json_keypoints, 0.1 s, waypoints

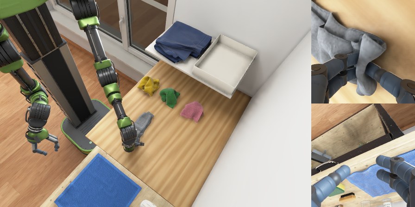R 376 -363 231, 40 -11 -91, 33 94 4, 37, tips 0 -27 146, 12 27 146, -12 27 146. L 602 -18 24, -25 35 -90, 54 -73 -43, 3, tips 0 9 142, 12 -11 145, -12 -10 145. Base. Camera 953 -297 1241, -30 43 -85, 77 64 5
{"right": {"points": [327.6, -350.5, 339.5, 366.6, -390.1, 229.4, 385.7, -336.3, 231.6], "thumb": [0.0, -27.5, 145.6], "index": [11.5, 26.7, 146.2], "middle": [-11.5, 26.7, 146.3]}, "left": {"points": [632.2, -59.4, 132.4, 608.3, -25.8, 19.1, 596.2, -9.4, 28.7], "thumb": [0.0, 9.0, 142.3], "index": [11.5, -11.0, 145.1], "middle": [-11.5, -10.3, 144.6]}, "base": [0.0, 0.0, 0.000]}

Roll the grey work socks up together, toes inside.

{"right": {"points": [326.5, -349.9, 339.2, 366.1, -390.2, 229.5, 385.8, -335.8, 231.9], "thumb": [0.0, -27.7, 145.5], "index": [11.5, 26.9, 146.1], "middle": [-11.5, 26.6, 146.2]}, "left": {"points": [616.5, -39.5, 148.1, 604.0, -21.2, 29.7, 592.6, -5.1, 35.2], "thumb": [0.0, -13.9, 129.4], "index": [11.5, 10.0, 135.2], "middle": [-11.5, 7.8, 136.1]}, "base": [0.2, -0.7, 0.000]}
